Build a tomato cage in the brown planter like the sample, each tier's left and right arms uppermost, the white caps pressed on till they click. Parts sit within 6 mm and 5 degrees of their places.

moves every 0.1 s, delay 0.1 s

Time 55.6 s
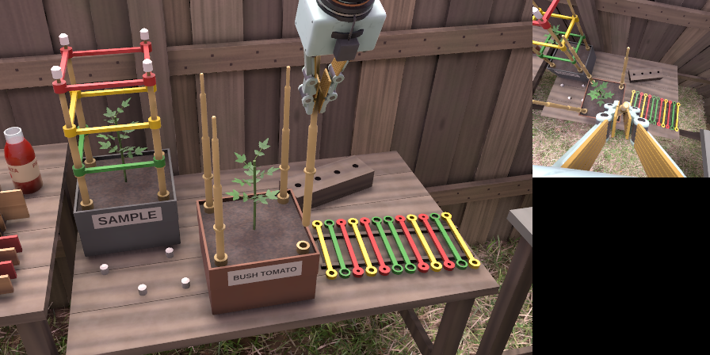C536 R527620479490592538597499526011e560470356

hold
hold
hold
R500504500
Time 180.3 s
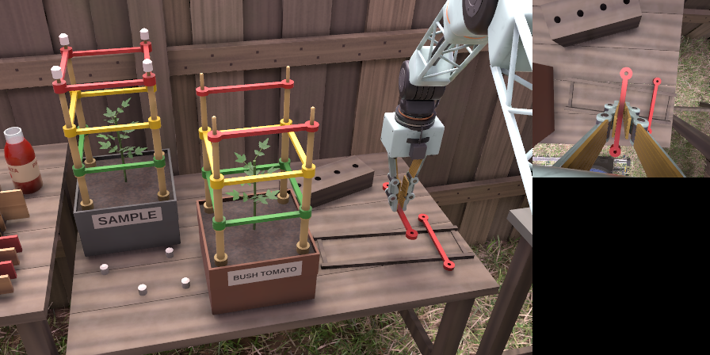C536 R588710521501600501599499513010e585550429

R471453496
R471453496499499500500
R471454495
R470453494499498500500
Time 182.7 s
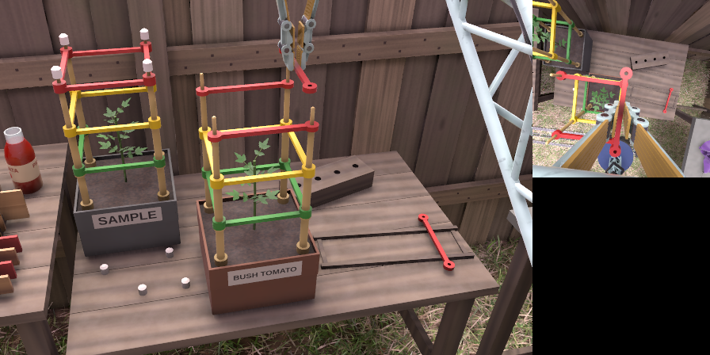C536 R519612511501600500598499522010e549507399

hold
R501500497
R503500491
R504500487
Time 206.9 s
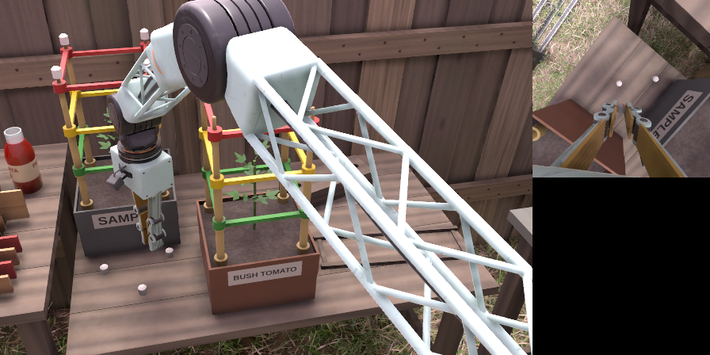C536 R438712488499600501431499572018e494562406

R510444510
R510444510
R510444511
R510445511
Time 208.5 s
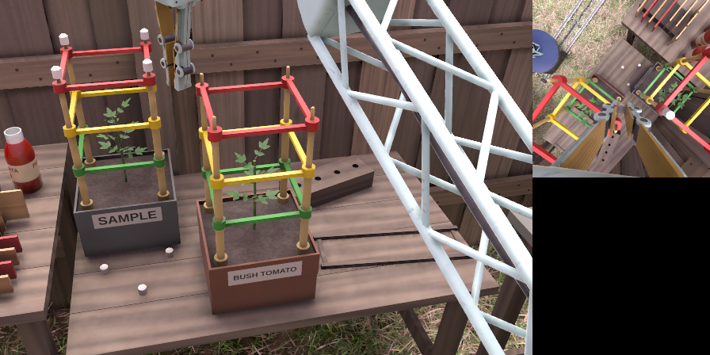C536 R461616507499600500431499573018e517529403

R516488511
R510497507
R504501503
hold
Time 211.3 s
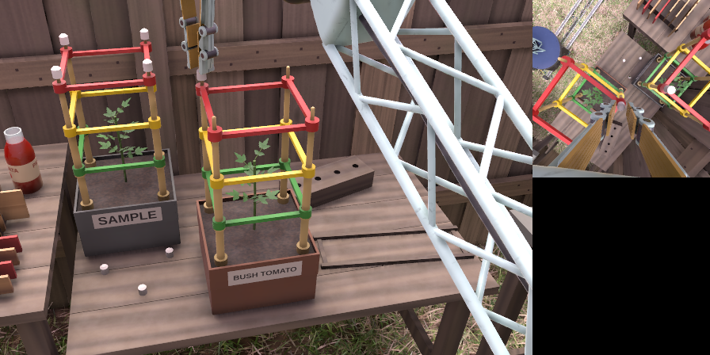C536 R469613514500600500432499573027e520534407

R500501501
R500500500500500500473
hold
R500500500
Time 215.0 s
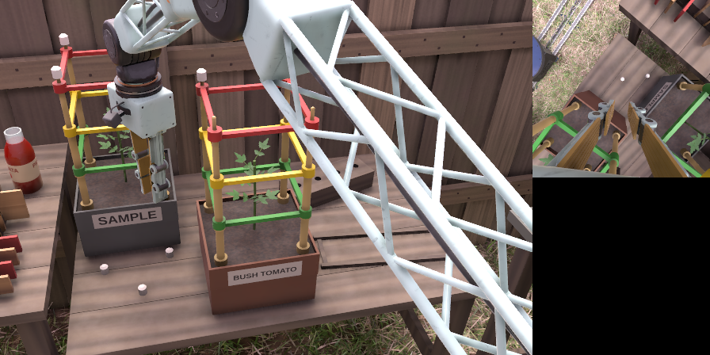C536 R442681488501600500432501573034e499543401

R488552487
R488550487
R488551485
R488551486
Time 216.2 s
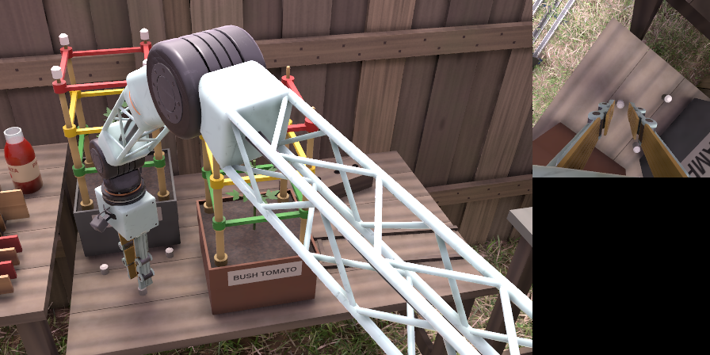C536 R430734476501600500432500573034e485574404

R501511500
R502521499
R502525499
R500517500500500501500
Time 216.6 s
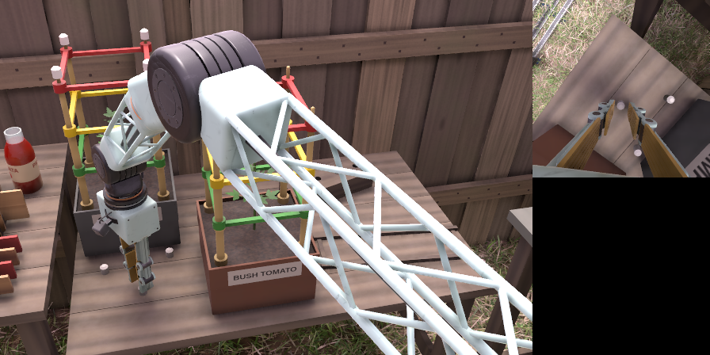C536 R430738476500600500432500573034e485577405

R500510500
hold
hold
hold
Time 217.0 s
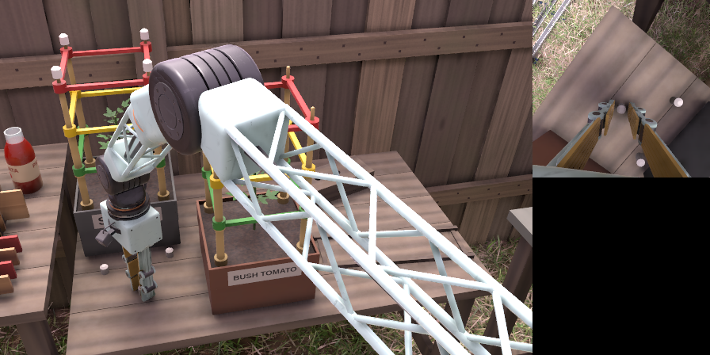C536 R431744476500600500432500573034e485581405

R500500500500500500466
hold
hold
hold
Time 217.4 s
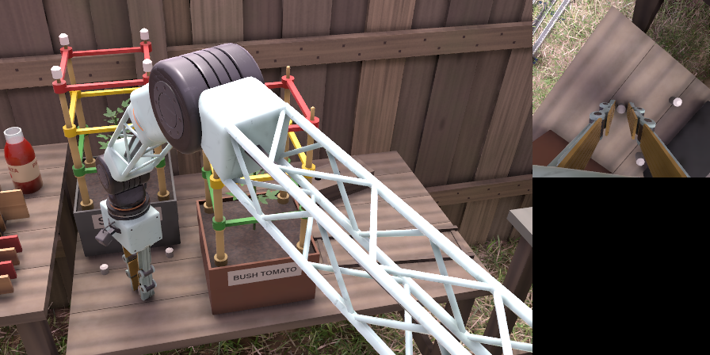C536 R430743476500600500432500573024e485581405

hold
hold
R500498500
R500488500
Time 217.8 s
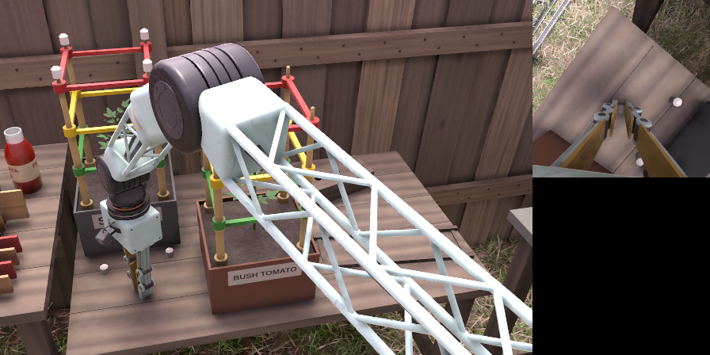C536 R431743476500600500432500573018e485581405

R501474499
R505460498
R510452496
R515448495
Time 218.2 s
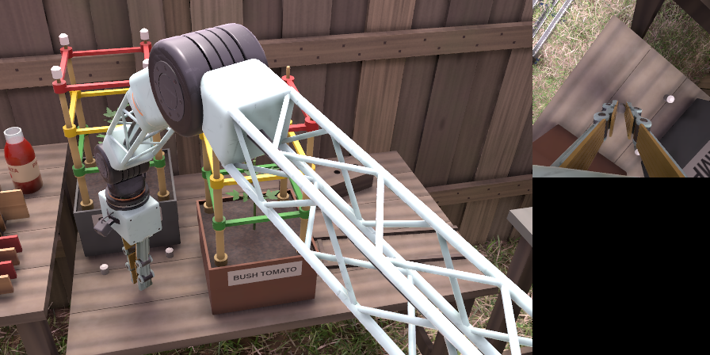C536 R432731475499600501432498573018e487566403

R517448494
R518449494
R518449494
R518449494
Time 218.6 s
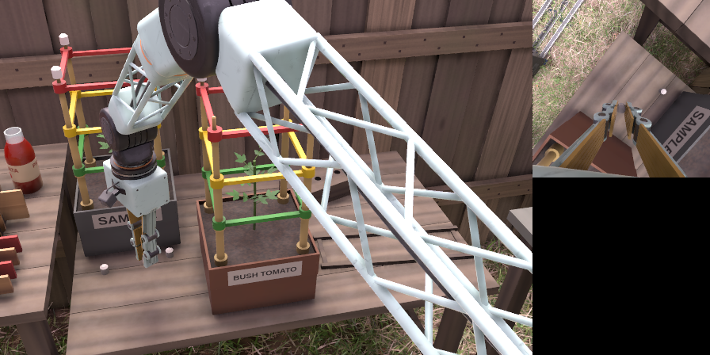C536 R438712473498600502432498573018e492550400

R518448494
R517449494
R517449494
R518449494
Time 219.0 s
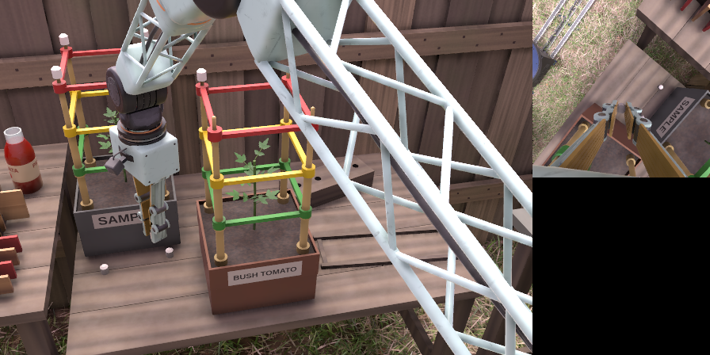C536 R446687469498600501432498573018e502527392

R518448494
R518448494
R518449494
R518449494
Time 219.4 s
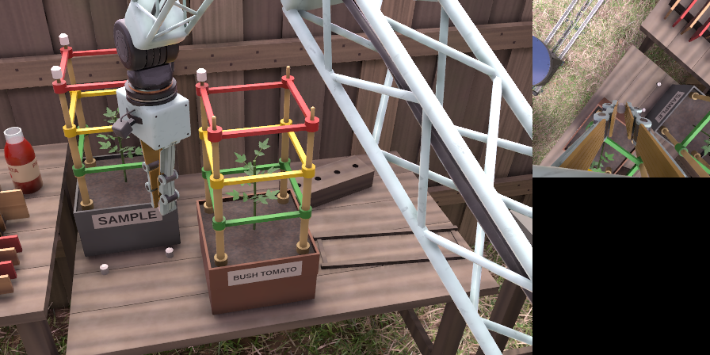C536 R453668467498600501432498573018e508515386

R518448494
R518448494
R518449494
R518449493
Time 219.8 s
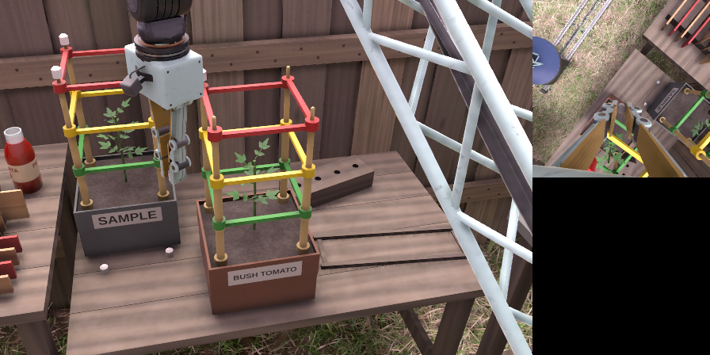C536 R460646464498600501432498573018e517500378

R518449493
R519450496
R520453500
R521460506
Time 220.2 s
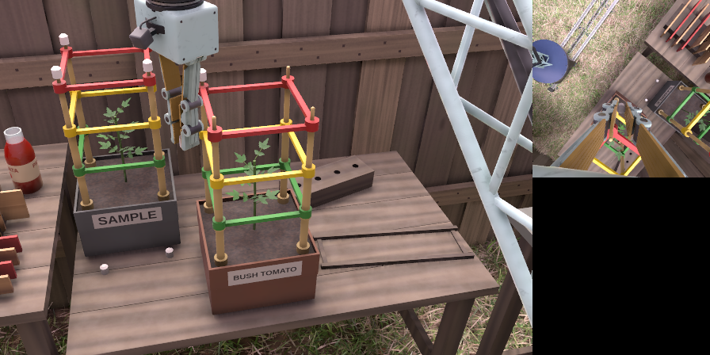C536 R468625460499600501432498573018e525489369

R521469511
R517483513
R511493511
R505500506
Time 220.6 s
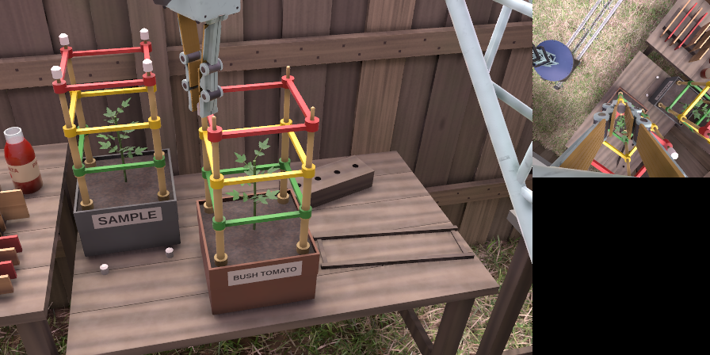C536 R477611463499600500432499573018e531485367

hold
hold
hold
R503502505
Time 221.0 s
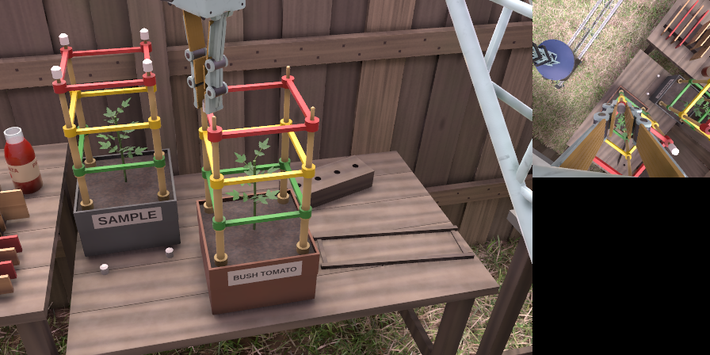C536 R478611465500600500432500573018e532485368

R505504510
R505507510
R503509505
R501511501
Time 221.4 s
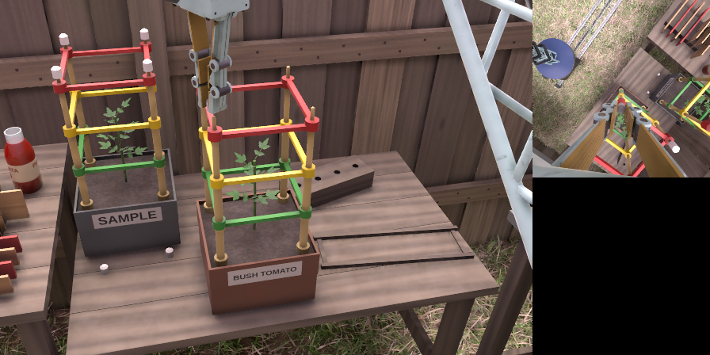C536 R480612468500600499432500573018e532487370

R500512500
R499512500
R500512499
R500508500
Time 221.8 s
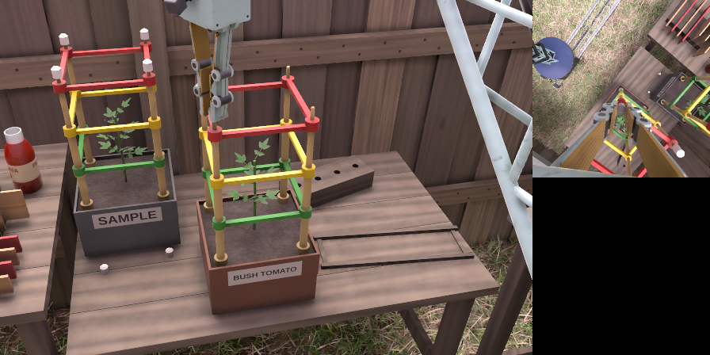C536 R480617468500600500432500573018e532488372

R500503500
hold
hold
hold
hold
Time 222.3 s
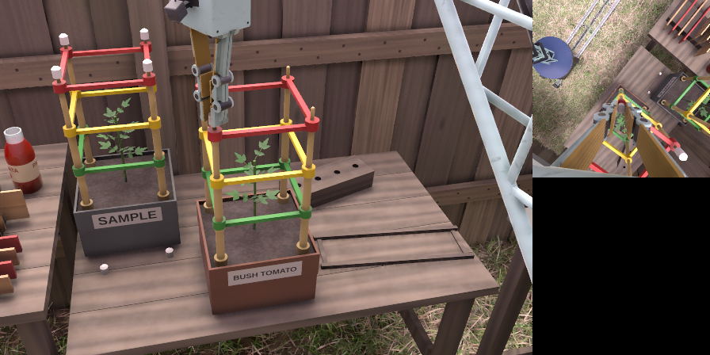C536 R480619468500600500432500573018e531488372

R500500500500500500510
R500500500500500500508
hold
hold
R500497500
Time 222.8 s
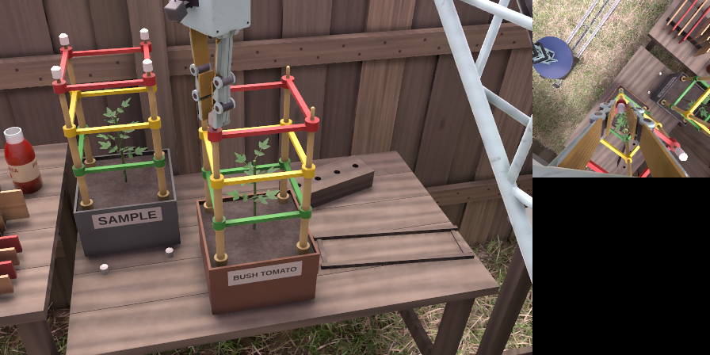C536 R480619468500600500432500573027e531488372

R500490500
R500485500
R499484500
R499489500500500499500
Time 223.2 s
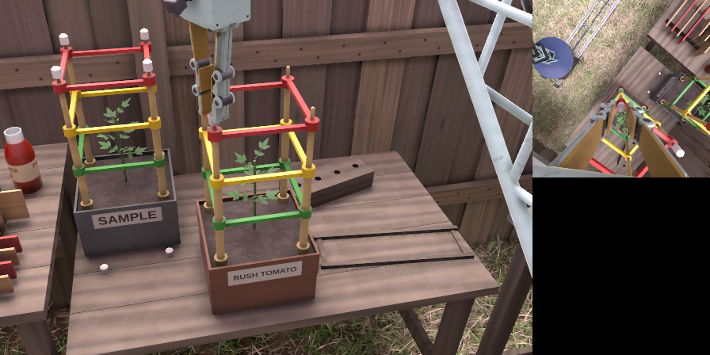C536 R480616468499600500432500573026e532487371

R500495500
R500499500
hold
R500500500500500500474
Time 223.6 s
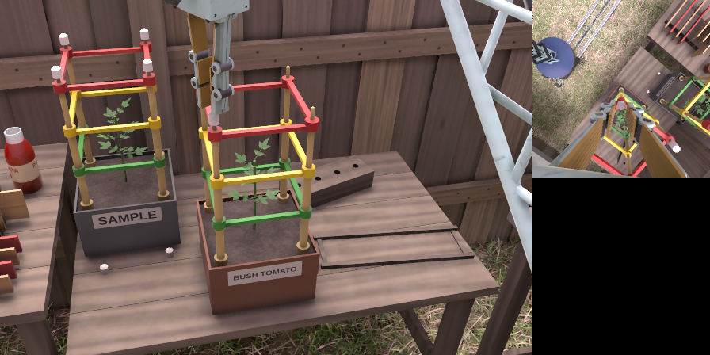C536 R480613468500600500432500573026e532487370

hold
hold
hold
hold
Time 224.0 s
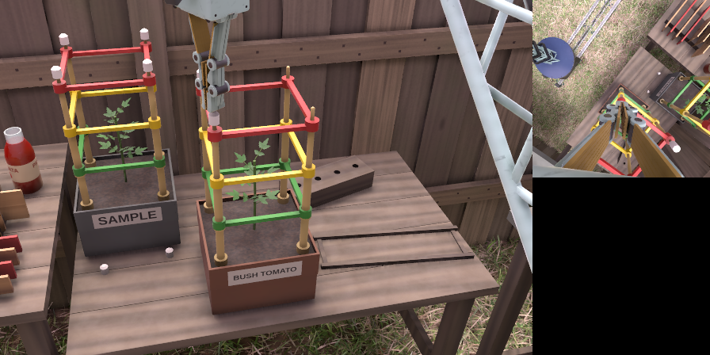C536 R480613468500600500432500573000e532487370

hold
R500503500
R500510500
R500515500
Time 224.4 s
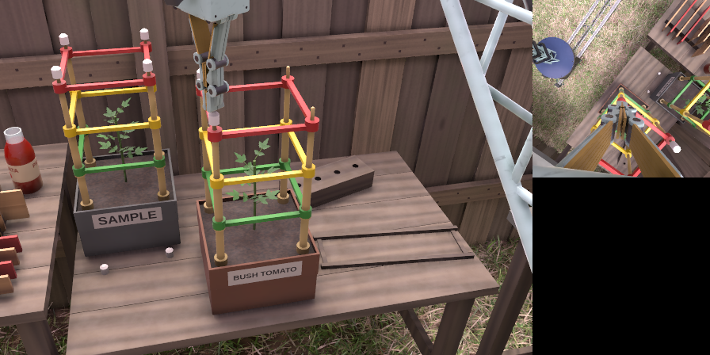C536 R480614468500600500432500573000e532487370

R500516500
R500518500
hold
hold
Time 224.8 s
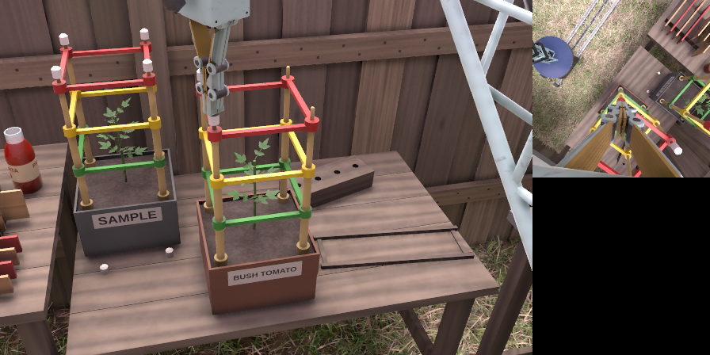C536 R480615468500600501432499573000e532487371

hold
R500505499
R500493499499500500528
R496481498
R490474496
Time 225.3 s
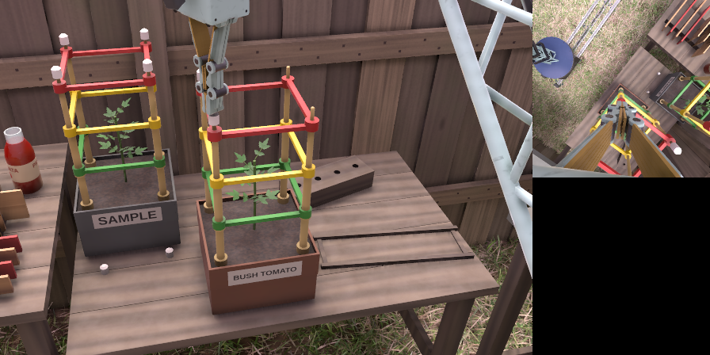C536 R480613468500600500432500573000e532487370

R477489493
R466509491
R461527495
R464538500501500500500
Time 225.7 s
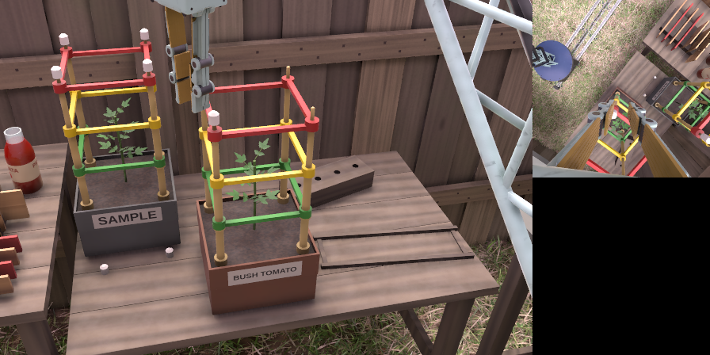C536 R467613465500600500432500573034e525490370

R468546507
R472548510501500502500
R474548511
R475548510502500503500
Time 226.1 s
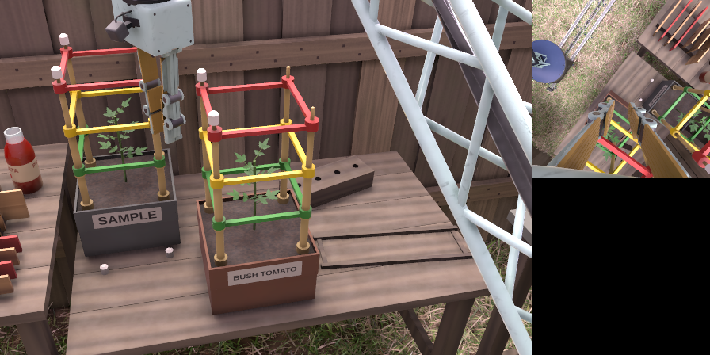C536 R454633469500600500432500573034e514502379

R474549511
R474549511
R474549511502500502500
R474549510503500503500
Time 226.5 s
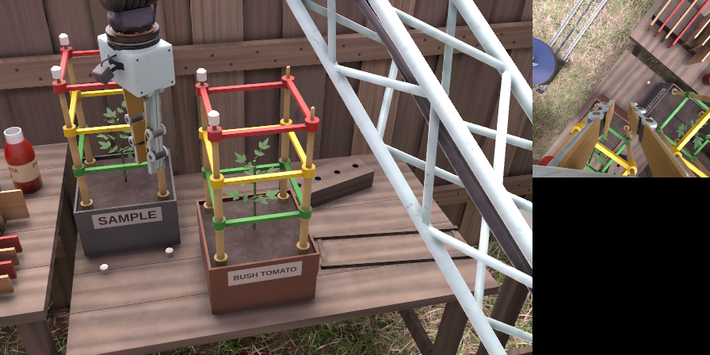C536 R445651474499600501432499573034e508513384

R473548510
R473549510
R473549511502500502500
R474549511503500503500
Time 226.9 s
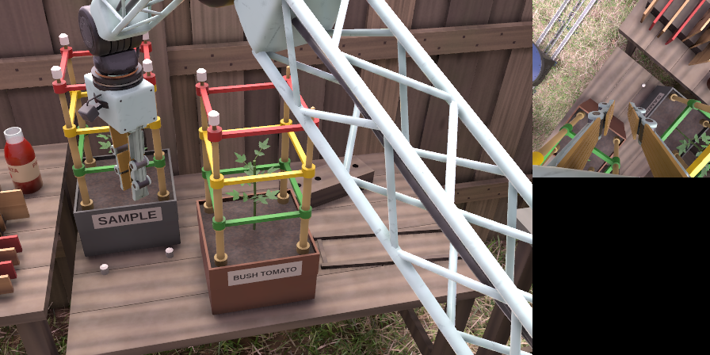C536 R433671478498600502432497573034e498529391

R474549511
R474549510503500503500
R474549510
R474549510
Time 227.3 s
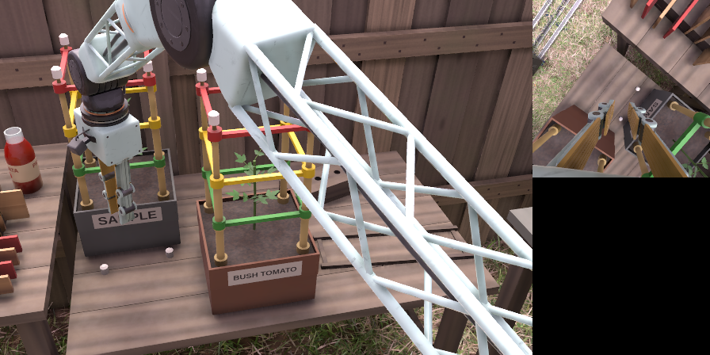C536 R423692483497600504432495573034e490548397

R474549511503500502500
R473550511503500503500
R473548511
R474549511503500503500
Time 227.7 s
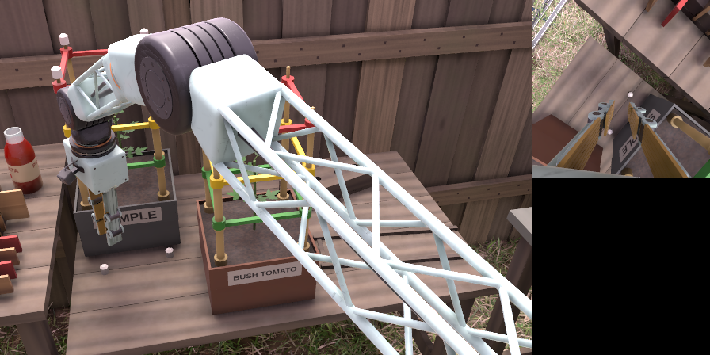C536 R410714489496600506432493573034e481578402

R480546509
R486539508
R492529506
R496519503
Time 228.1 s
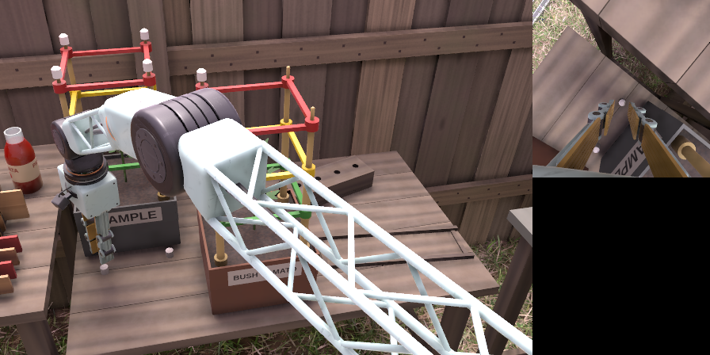C536 R404730491495600507432492573034e478596403

R498508502
hold
R500500501
hold
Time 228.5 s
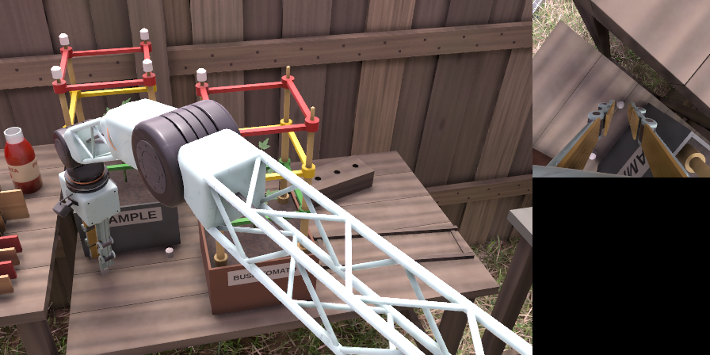C536 R403733492494599508432490573034e477600403

hold
hold
R500511501
R501522501
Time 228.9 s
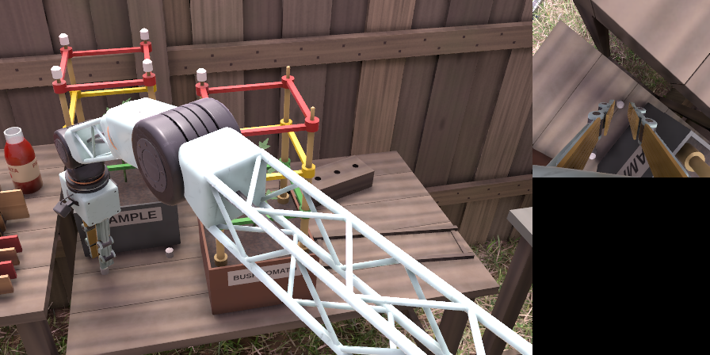C536 R403733492493599508432489573034e478599403

R501527501500499500500
R499518502
R499510501
hold
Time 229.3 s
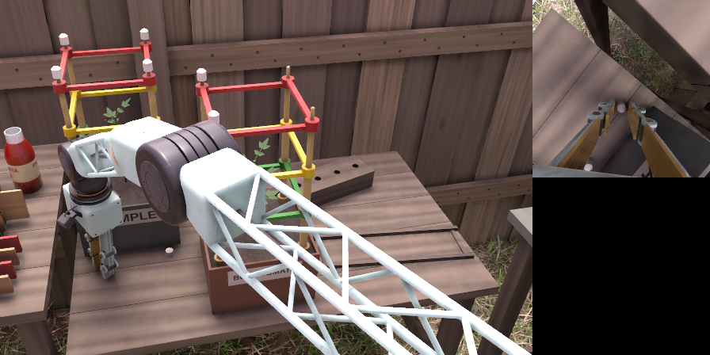C536 R404743493494599508432490572034e477609403

hold
R500500500500500500466
hold
hold
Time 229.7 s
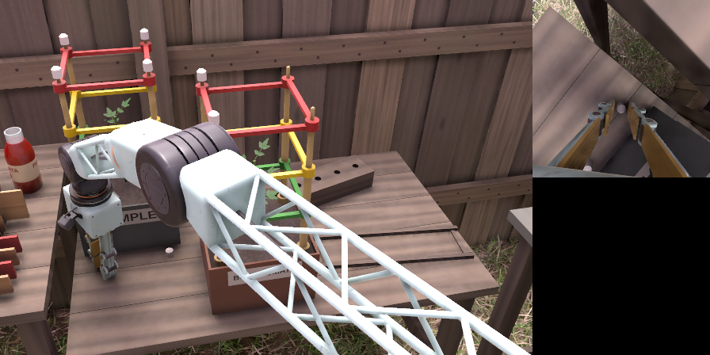C536 R403743493494599508432490572033e477609403

hold
hold
hold
R500499500
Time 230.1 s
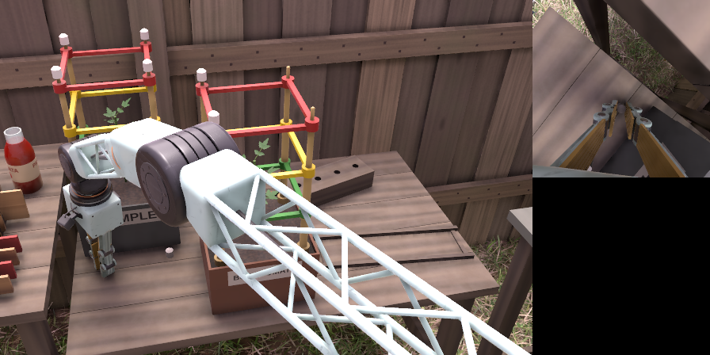C536 R403743493493599508432490572019e477609403

R500488500
R501474500
R507457499
R515451499
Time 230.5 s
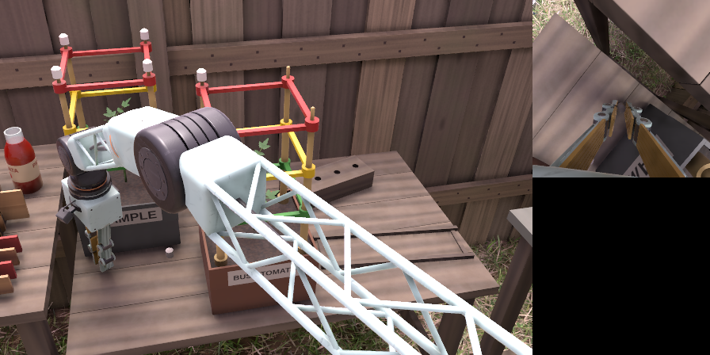C536 R404736493493599509432489572019e478603403

R522448498
R525449499497500498500
R526449500
R524449502
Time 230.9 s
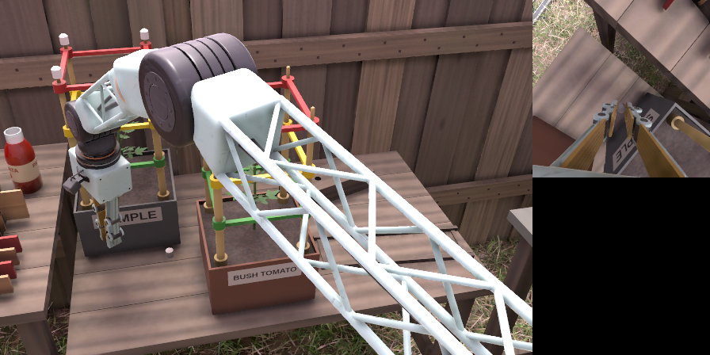C536 R413714492493599509432489572019e483577403

R524449503498500497500
R524449504
R524449504497500497500
R523449504
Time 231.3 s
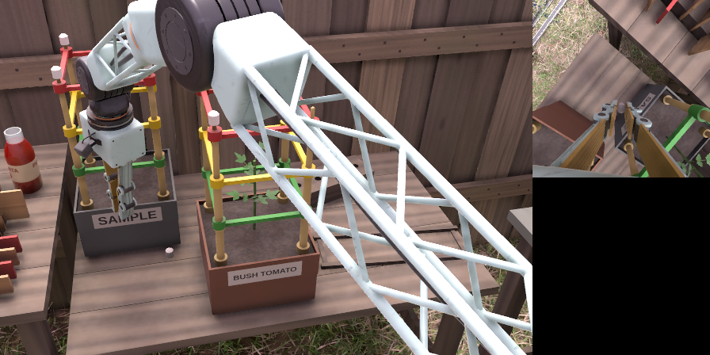C536 R423692493494600508432490572019e490557401

R523450505
R523449505498501498500
R523448504
R522450504498500498500
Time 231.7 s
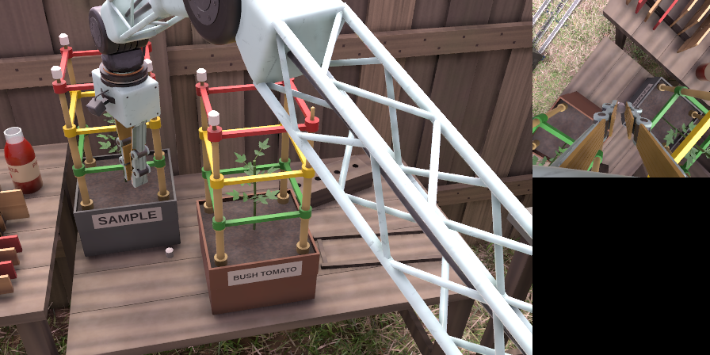C536 R433670494495600506432492573019e498542399

R524449503
R524448504498500498500
R524449504498500498500
R524450504498500497500
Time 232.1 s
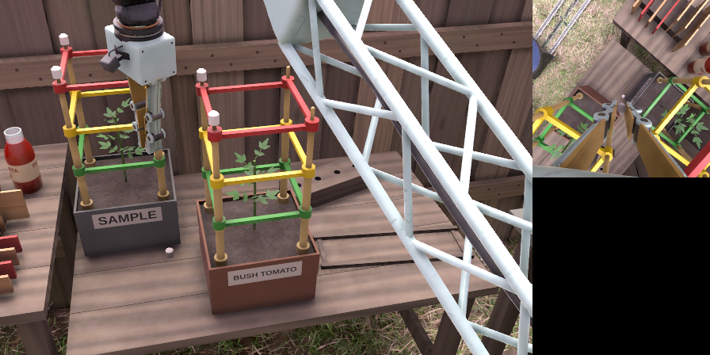C536 R445646495496600504432494573019e508526396

R526451503
R528451504
R531453505498500498500
R534457507
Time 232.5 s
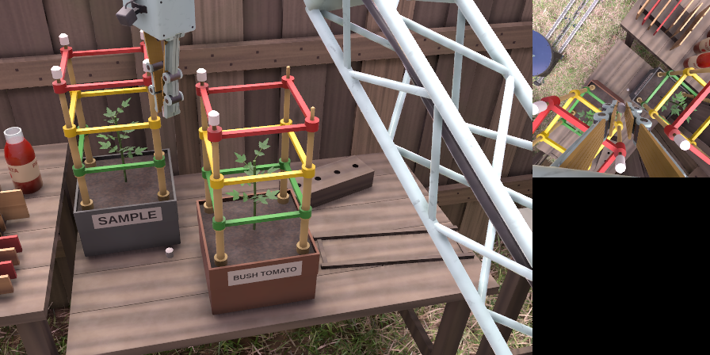C536 R457625496498600503432496573019e516516393

R539464511
R544470515
R547481521499500499500
R549489524
